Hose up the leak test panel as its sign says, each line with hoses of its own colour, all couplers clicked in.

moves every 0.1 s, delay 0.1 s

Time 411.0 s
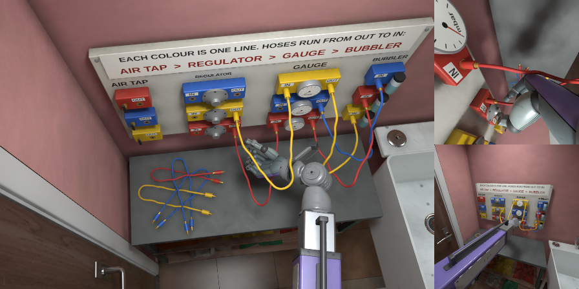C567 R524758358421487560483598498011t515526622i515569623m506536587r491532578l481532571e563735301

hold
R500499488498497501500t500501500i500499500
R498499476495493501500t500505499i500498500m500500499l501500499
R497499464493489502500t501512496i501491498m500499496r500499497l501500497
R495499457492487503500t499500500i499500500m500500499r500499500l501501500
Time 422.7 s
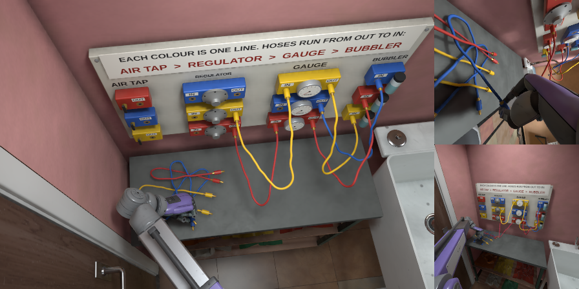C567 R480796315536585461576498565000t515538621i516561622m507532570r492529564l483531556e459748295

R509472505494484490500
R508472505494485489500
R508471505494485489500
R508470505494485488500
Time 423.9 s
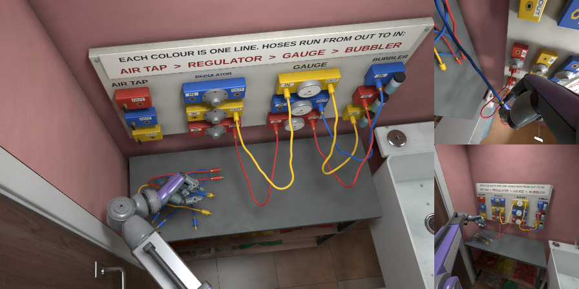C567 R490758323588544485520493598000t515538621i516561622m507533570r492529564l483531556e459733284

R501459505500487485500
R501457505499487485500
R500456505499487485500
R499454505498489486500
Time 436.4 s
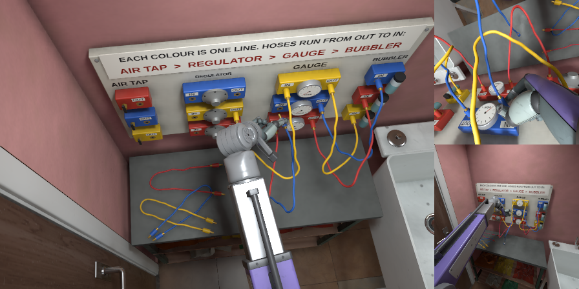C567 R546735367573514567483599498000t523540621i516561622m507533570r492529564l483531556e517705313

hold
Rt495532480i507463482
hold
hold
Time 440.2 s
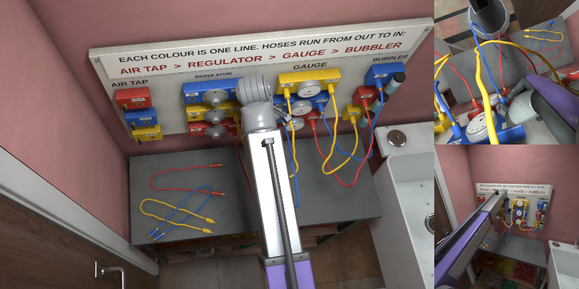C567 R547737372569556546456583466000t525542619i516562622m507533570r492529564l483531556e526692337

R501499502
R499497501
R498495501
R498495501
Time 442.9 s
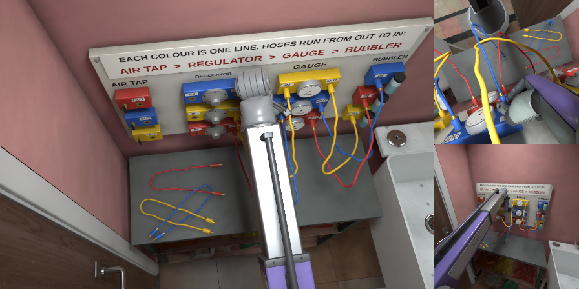C567 R546735374569556546456583465000t526545619i515564623m507533570r492529564l483531556e525690340

hold
hold
hold
R501497502
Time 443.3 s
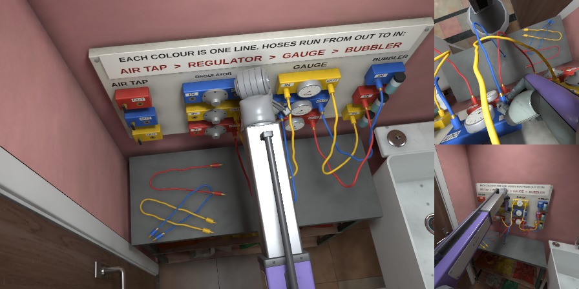C567 R546735374569556546456583465000t526545619i515564622m507533570r492529564l483531556e525690340

R500497502t493527483i508460482
hold
R500498503
hold
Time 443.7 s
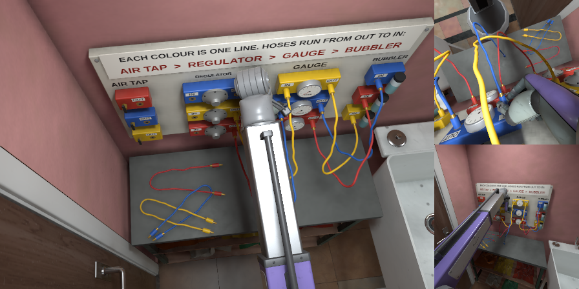C567 R546735375569556546456583465000t526544619i515564622m507533570r492529564l483531556e525690340

R501498504
hold
hold
R501499501t497520488i505469488
R501499499t497507497i502489498r500500499
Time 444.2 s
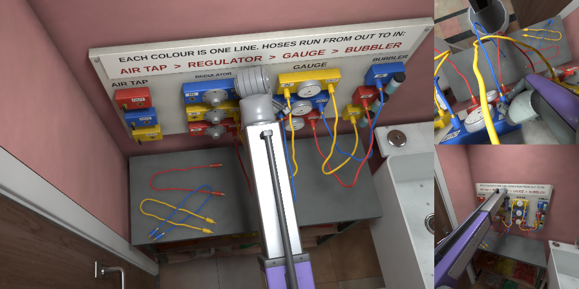C567 R546735375569556546456583465000t526545619i515564623m507533570r492529564l483531556e525690341

Rt499500500i500501500r500500501
R501499499501500500500t499500500i499501500r499500500
R501500495506498499500i499501500r500500499
R501501490511495498500t499500499r500500499
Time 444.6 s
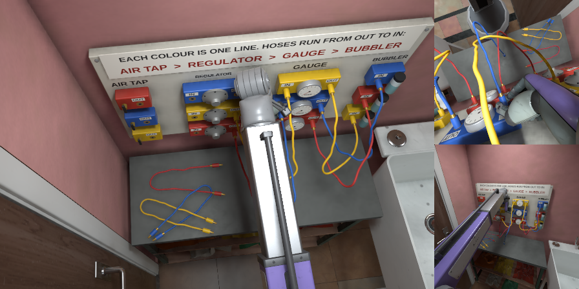C567 R546735375569555547456583466000t527542620i515566623m507533570r492529565l483531556e525690340

R501501487515494498500t500498499i500502500
R502502486516493498500t500497499i500505500
R502502486516493497500i500504500
R502502486516493497500i500501500
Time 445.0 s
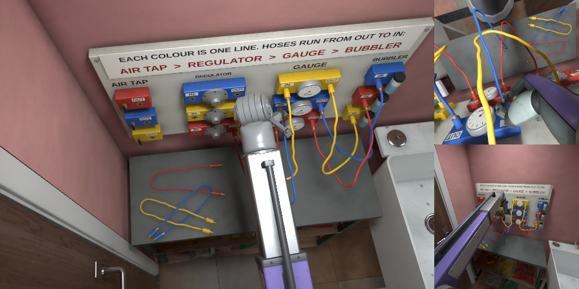C567 R546736371566542563461590480000t526539619i515569623m507533570r493529564l483531556e525694326

R501502488515494497500t498497501i500499500m500500503r500500503l500500502
R501502489513495498500t494493502i500498500m500501510l500499506
R501500493508497499500t492492503i500497500m500501507r499501509l499500506
Rt493494502i500497500m499503510l499501509
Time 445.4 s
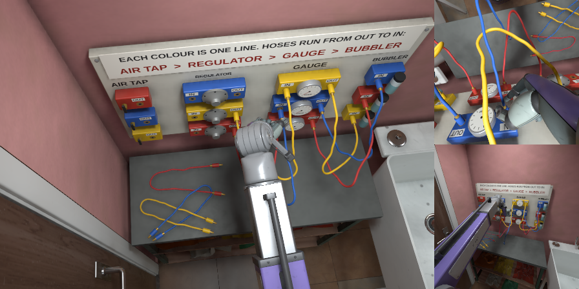C567 R546736367562526574466594495002t522534620i515569623m507533576r493529568l483531560e526701310

R501499499501499500500t495497501m499502507
Rm500502507r499502505l500501506
Rt498499500m500501503r500501503l500501504
Rt498503500i500496499m500501503r500501503l500501504
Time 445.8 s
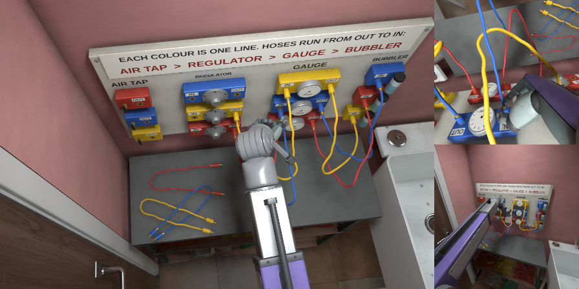C567 R546736366561525575466594497006t516530622i515566623m506535585r491531576l482532568e526702308

Rt499505500i501495499
Ri501498500
Rt500504500i500502500
Rt500504500i499502500r500500499
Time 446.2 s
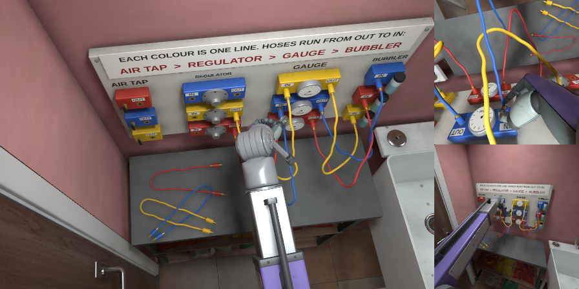C567 R546736366561525575466594496000t515534622i516563622m506536587r491531579l482532571e526702308

Ri500498500
Rt500504500i500499500
Rt500504500
Rt500504500i500498500
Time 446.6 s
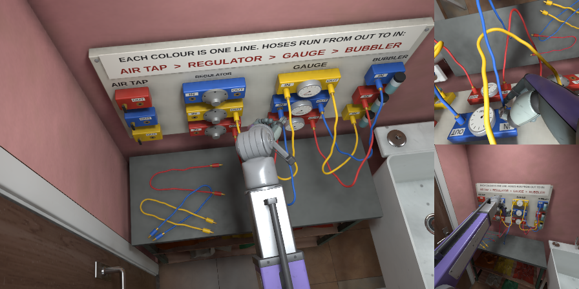C567 R546736366561525575466594496000t515538622i516563622m506536587r491531578l482532571e526702308

Rt500504500i501496499
Rt500505500i501495499
hold
Rt500502499i499506501
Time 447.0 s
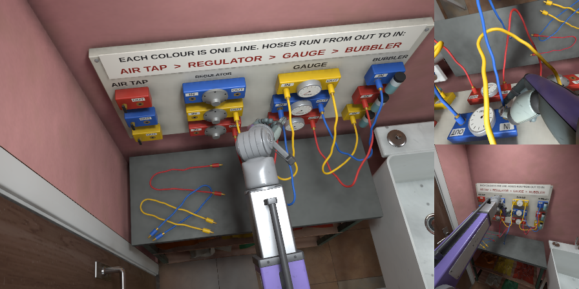C567 R546736366561525575466594496000t515540623i516560622m506537588r491531578l482532571e526702308

Rt501512494i500496499m500498497r500499497l501500498
Rt501518492i501489497m500498496r500499496l501499496
Rt501519491i502485496m500498496r500499496l502499496
Rt501514494i502491498m500498496r500499496l502499496
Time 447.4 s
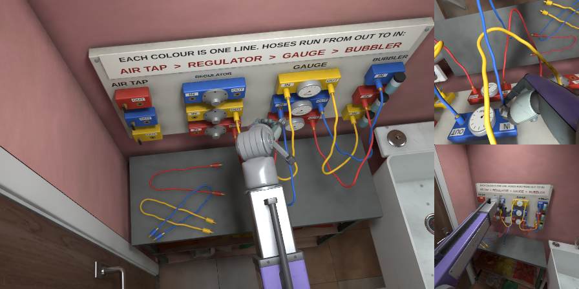C567 R546736366561525575466594496000t516542622i516561622m506537586r492531576l482532568e527702308

Rt501515494i501491498m501498496r500499496l502500496
Rt501517493i502489497m501498496r500499496l501499496
Rt501518493i502487497m500498496r500499496l501499496
Rt501519492i502486496m500498496r500499496l500499496
Rt501520492m500498496r500499496
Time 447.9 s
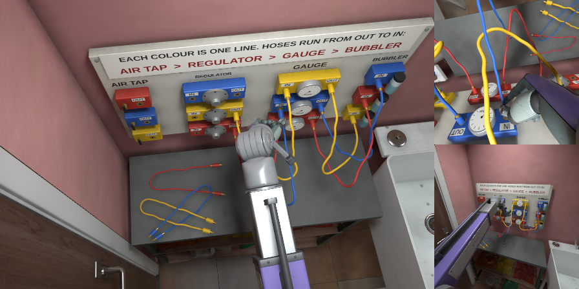C567 R546736366561525575466594496000t516543622i516560622m506536583r492529571l484530561e526702308

R501499500i502485495m500499496r500499496l500500498
R500498501t502521491i503484495m500499496r500500496
R500497502m501499496r500500496l500501499
R500497505t502523489i503480494m501499496l500501499
R500498507t502525487i503477492m501499496r500500497
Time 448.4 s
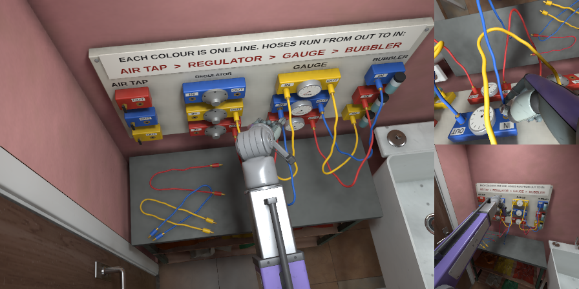C567 R546736366561525575466594496000t516544622i517562622m506536580r492528566l483530558e526701308

R500497509t503527485i504474490m500499496
R501497511m500499496r500501498
R502498512m500499496
R502498511m500499496
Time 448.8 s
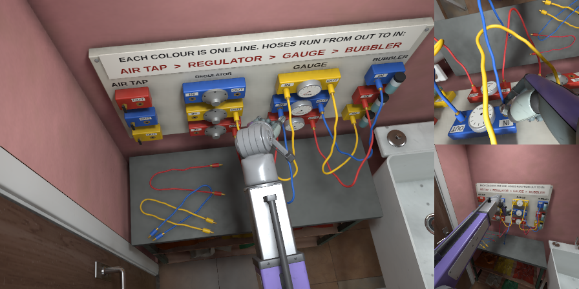C567 R545735368561525575466594496000t516545622i516562622m506536578r492528564l483531556e526701310

R501498509
R500498509
R499500509i505473490m500498498
hold
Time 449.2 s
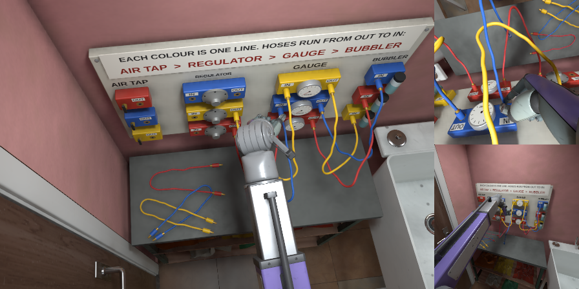C567 R546734369561526575466594496000t517546622i516563622m506536575r492529564l483531556e526700311

hold
R500500505m501499497
R500500500
R500500497
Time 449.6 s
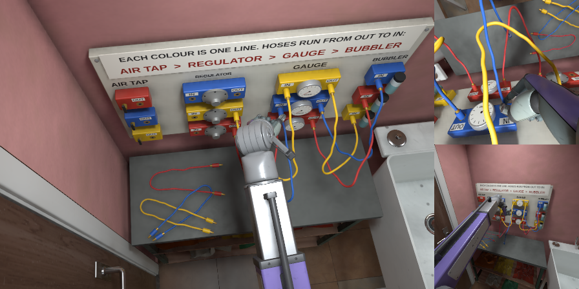C567 R546734368561526575466594496000t517546622i516562622m507535573r492529564l483531556e526700311

R501500494
R501499494
Rm500499498
Rt502524487i504475491
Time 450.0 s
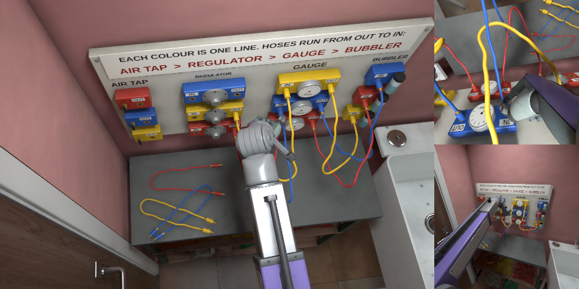C567 R546735368561525575466594496000t517546622i516562622m507535573r492529564l483531556e526700309

Rt502525486i505474491
R500499496t501523488i503476492m500498498
Rt500520490i501480494m500499499l500500502
R500499499t501512494i502485496m500499501r499500502l501500503
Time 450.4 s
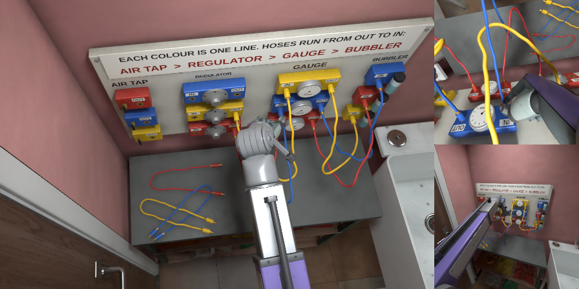C567 R546735367561525575466594497000t517546622i516562622m506534572r492529564l483531556e526700309

R500499500t499496498i500496499m500500507r499501507l500500505
Rt498483500i499505501m500500511r499502512l500501511
R500500499t499482500i499507501m500503512l500501507
R500501499i499508501r500502506
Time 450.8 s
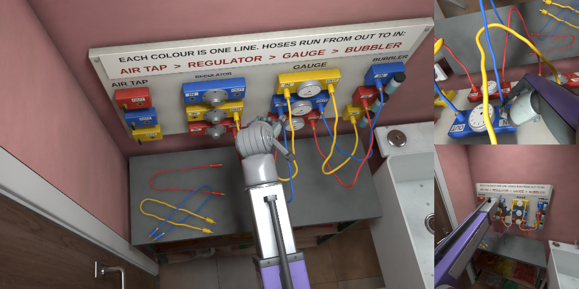C567 R545735367561525575466594496000t516536621i516564622m506533581r491530574l483531565e526700309

R500502499t500494500i500504500m500502504l500501502
R499500496i500501500m500501502l500501505
R498498492i500499500r500500501
R497497485l500500502
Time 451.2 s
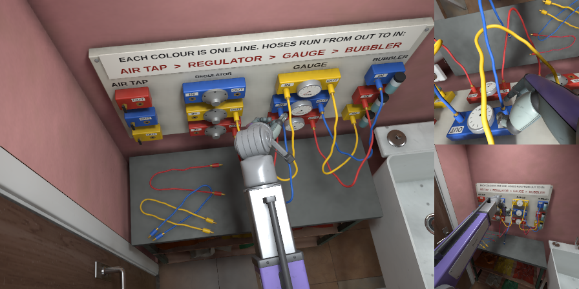C567 R545735367561525575466594496011t515527622i515569623m506536586r491532578l483532569e526701309

R496495480l500500501
R496488476
R498482475
R500485482
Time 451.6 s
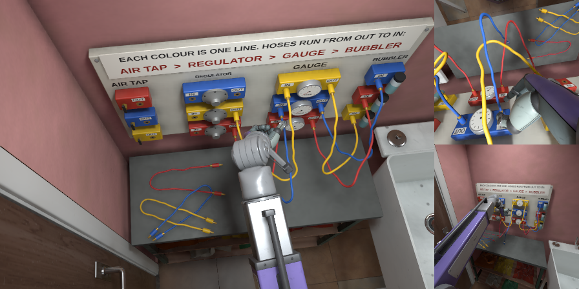C567 R543732359561525575466594496011t515526622i515568623m506536586r491532579l482532570e524700302

R501493492
hold
hold
hold
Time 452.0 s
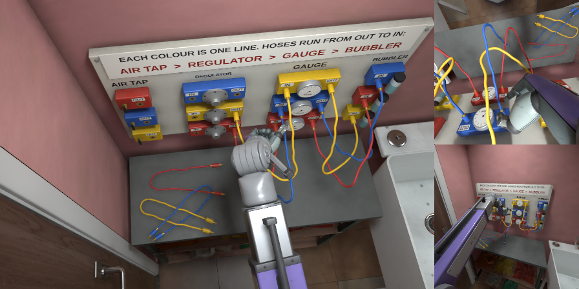C567 R543730356561525575466594496011t515526622i515568623m506536586r491532579l482532570e524697298

R495494491501503501500t500501500i500499500
R489488483503506501500
R483482480505510502500
R481480482507513504500
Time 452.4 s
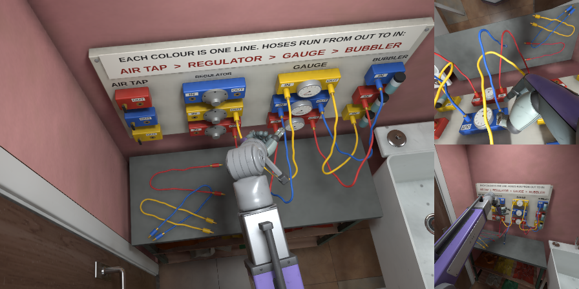C567 R540727351565524572465594501010t515527622i515568623m506536587r491532579l482532570e522695295

R479481484508514505500
R479485485509515505500
R479491487510516505500
R480496489511516506500
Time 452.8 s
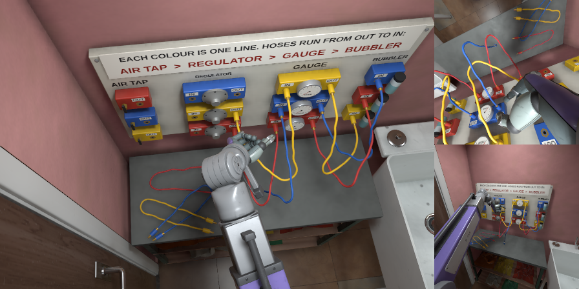C567 R531720345577521561461590519010t515527622i515568623m506536586r491532579l482532570e512691290

R481503489511515506500
R483509490510515507500
R484515491510515507500
R485520492511514507500
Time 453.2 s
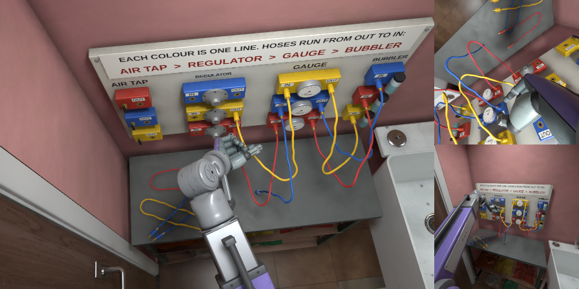C567 R524722340587520546460582541010t515527622i515568623m506536587r491532579l482532570e502694287

R486524492511514508500
R488528492510514508500
R489532493510514509500
R490535494511514509500
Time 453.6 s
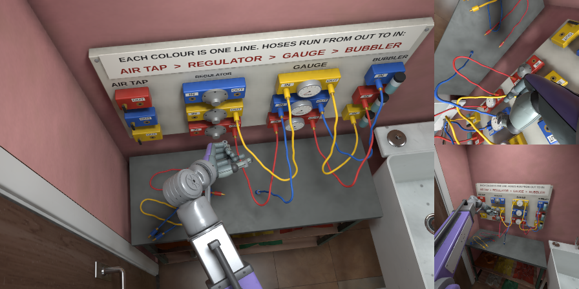C567 R518732337592523531462570560010t515527622i515568623m506536587r491532579l482532570e495703286

R492538495511514509500
R493540496510514509500
R495540497510514509500
R496540497510514509500
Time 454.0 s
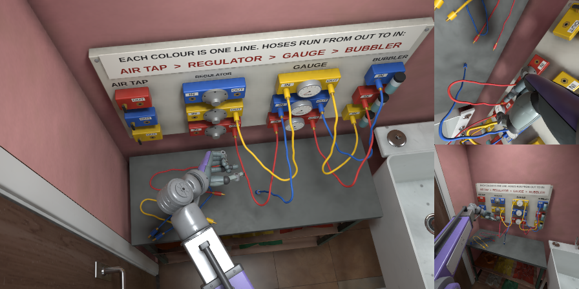C567 R514748335594530516469556577010t515527622i515568623m506536587r491532579l482532570e490715286

R498540498510514509500
R499540498510514509500
R501540499511514509500
R502538500511514509500
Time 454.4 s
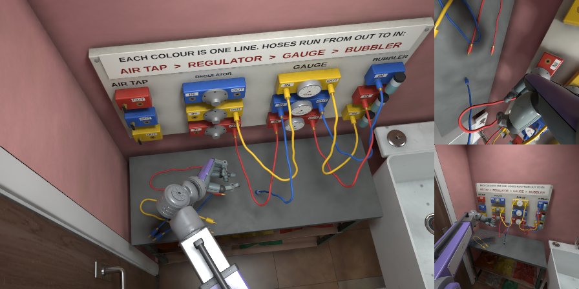C567 R513765333592540503480540589010t515527622i515568623m506536587r491532579l482532570e487729287

R503536501510514509500
R504534502510514508500
R506531503510514508500
R508529504511515508500
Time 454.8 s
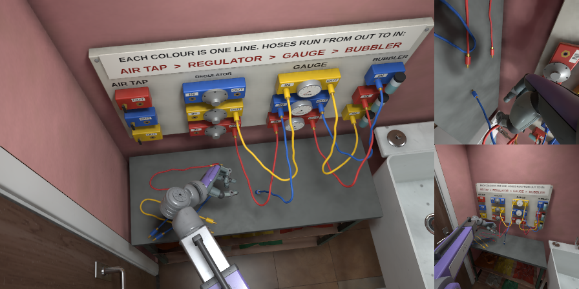C567 R514781334586550492495525597010t515527622i515568623m506536587r491532579l482532570e487741290

R509526504511515507500
R510524504511515507500
R511521505510515507500
R512518506511515506500
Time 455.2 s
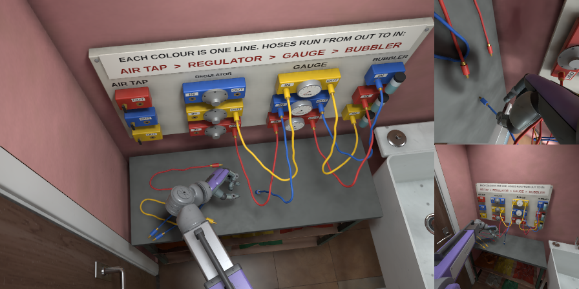C567 R517792335578560483514510598010t515527622i515568623m506536587r491532579l482532570e488751294

R513516506511515505500
R514513506511514505500
R515510506510513504500
R515508505509512503500
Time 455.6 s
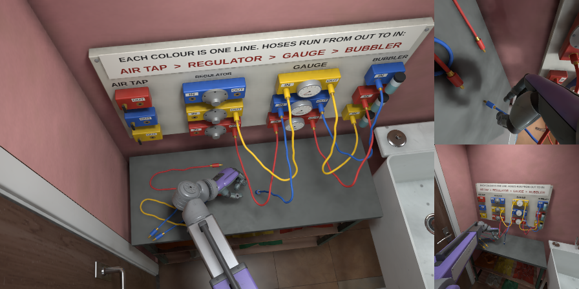C567 R522799338569568477534497594010t515527622i515568623m506536587r491532579l482532570e491756300

R514507503507510502500
R513506501506507502500
R508503500
R504501500
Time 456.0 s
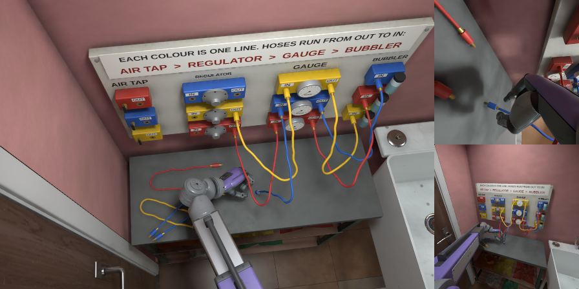C567 R527802339564573476546489588010t515527622i515568623m506536587r491532579l482532570e494760303

R501500500500500500500
hold
hold
R506505501503502501500
R511511502505503503500
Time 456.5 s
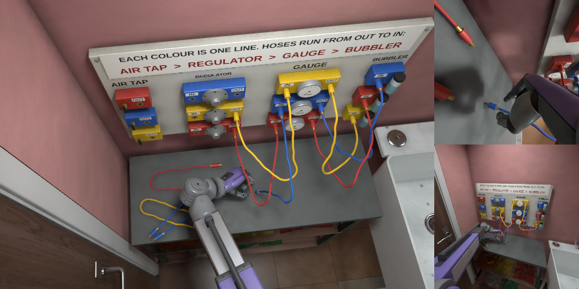C567 R527802339564573476546489588010t515527622i515568623m506536587r491532579l482532570e495760303

R514515501505503503500
R514515499504502502500
R512513497
R510510497
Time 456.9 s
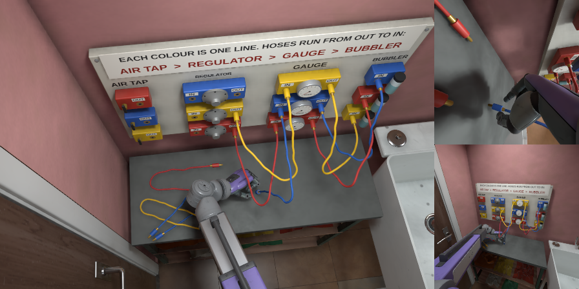C567 R531808339561576478550485585010t515527622i515568623m506536587r491532579l482532570e499764303

R506505498
hold
hold
hold
hold
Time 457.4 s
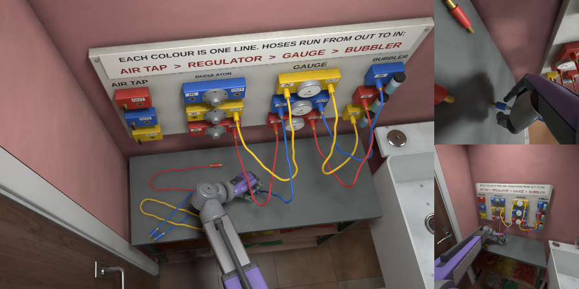C567 R534811339561576478550485585010t515527622i515568623m506536587r491532579l482532570e501767302

R502500499
R503500498
hold
hold
R501500500
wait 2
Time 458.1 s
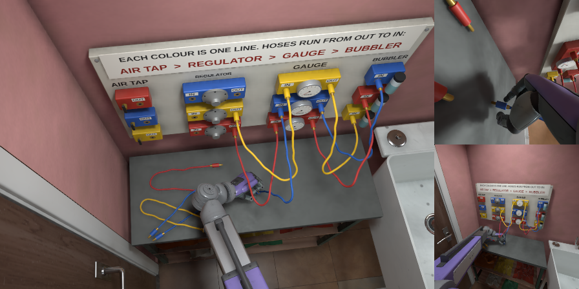C567 R534811338561576478550485585010t515527622i515568623m506536587r491532579l482532570e502767302

hold
Rt500501500i500497499
Rt500504500i501494499
Ri501497499
Rt500504500i500501500
Rt500504500
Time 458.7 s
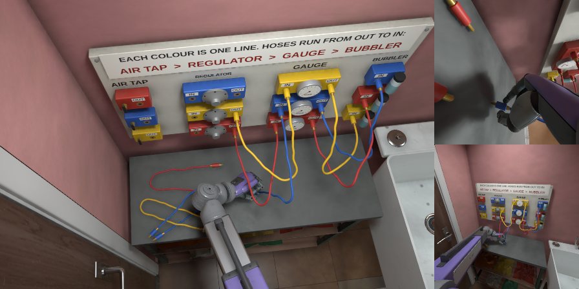C567 R534811338561576478550485585004t515531622i516563622m506536587r491532579l482532570e502767302

Rt500504500i499503501
Rt499504500i499507501
Rt499504500
Rt500503500
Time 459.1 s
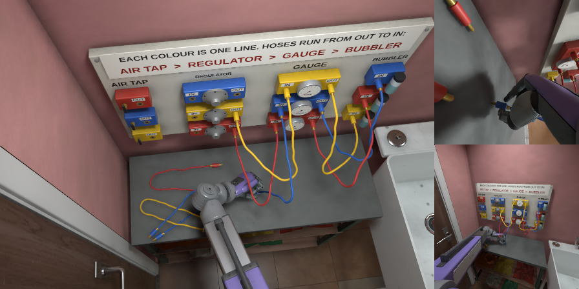C567 R534811338561576478550485585002t515535622i515569623m506537587r491532579l482532570e502767302

Rt500503500
Rt500503500
Rt500503500
Rt500503500
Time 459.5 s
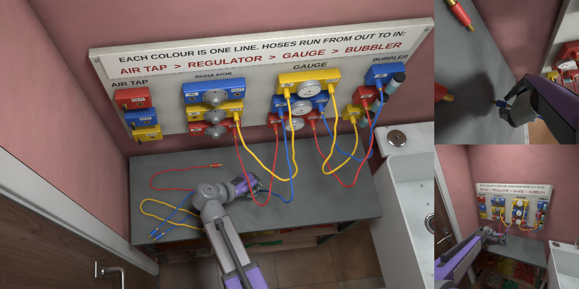C567 R534811338561576478550485585000t515539622i515571623m506537587r491532579l482532570e502767302

Rt500503500
Rt500503500
Rt500504500
Rt500501499i500494500
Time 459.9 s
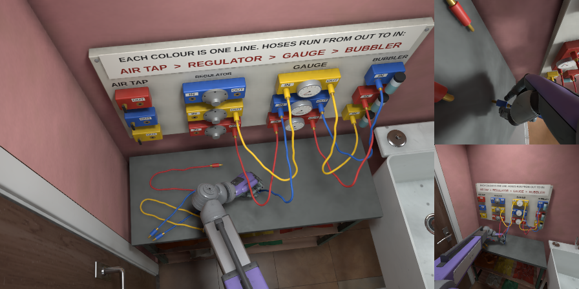C567 R534811338561576478550485585000t515540622i515571623m506537587r491532579l482532570e502767302

Rt500504498i501490499m500498497r500499496l500500498
Rt500503499i501494499m500499500r500500499l500500501
Rt500505498i500495499l500500501
Rt502516493i502486497m500499497r500499497l501500499
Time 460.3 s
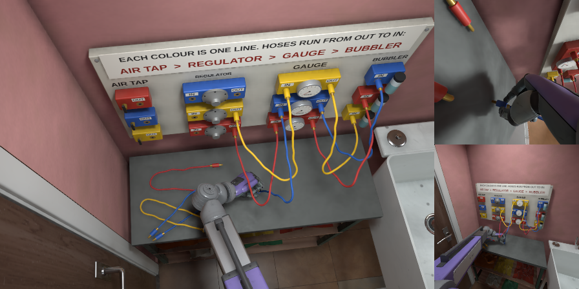C567 R534811338561576478550485585000t515539623i515566623m506536586r491532578l482532569e502767302

Rt503526486i504476493m500498496l501499496
Rt504528485i505473491m500498496r500499496
Rt504526485m500498496r500499496l501499496
Ri505473491m500498496r500499496l502500496
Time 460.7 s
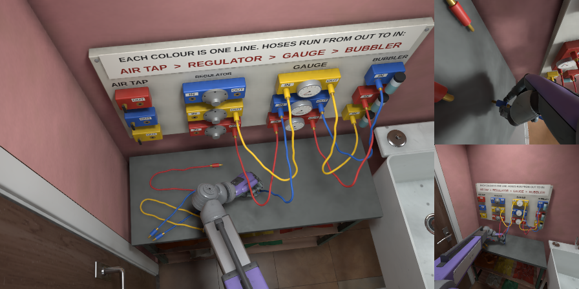C567 R534811338561576478550485585000t516542621i515565622m506536584r492531574l483531566e502767302

Rm500498496r500499496l502500496
Rt503525486m500498496r500499496l501500496
hold
Rt501513495i502486497m500499498r500500499l500500499
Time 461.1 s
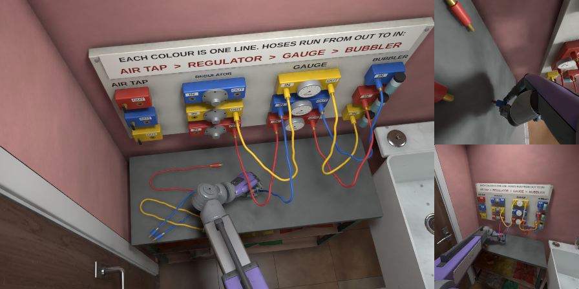C567 R534811338561576478550485585000t516542621i515565622m506535581r492529570l484531560e502767302

Rt500499500i500499500m500500501r500501502l500500502
Ri500501500
Rt500499500
Ri500501500
